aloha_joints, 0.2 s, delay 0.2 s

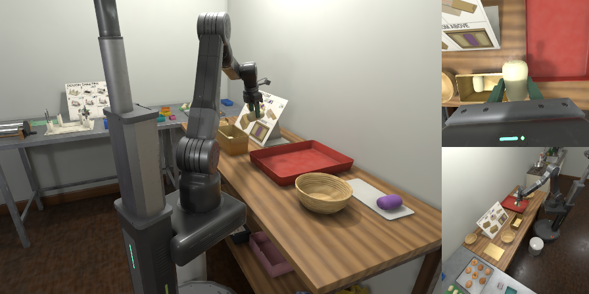R joints -30 34 78 -9 57 53, 594 198 240, 23 -1 -97, -33 -94 -6, 45. Torso joints 509. Base. Camera -434 -629 615, 63 67 -39, 72 -69 -1
[-0.518, 0.597, 1.365, -0.150, 0.991, 0.933, 0.41, 0.509, 0.000, 0.000, 0.000]

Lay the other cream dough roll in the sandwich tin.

[-0.633, 0.798, 1.125, -0.098, 1.287, 1.033, 0.40, 0.509, 0.000, 0.000, 0.000]
